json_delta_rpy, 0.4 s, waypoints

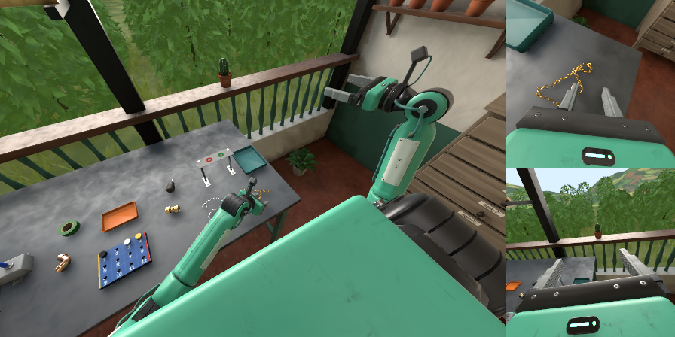R 449 -509 1245, 97 20 -12, 20 -98 4, 110. L 437 -248 801, 24 -66 -71, -94 -34 0, 46. Camera 121 -39 1471, 57 -30 -77, -47 -88 0

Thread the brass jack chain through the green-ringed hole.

{"right": {"position": {"x": -0.1, "y": -0.1, "z": 0.0}, "rotation": {"roll": -0.1, "pitch": -0.1, "yaw": 0.0}}, "left": {"position": {"x": 20.5, "y": 1.2, "z": 11.4}, "grip": 0.36}}
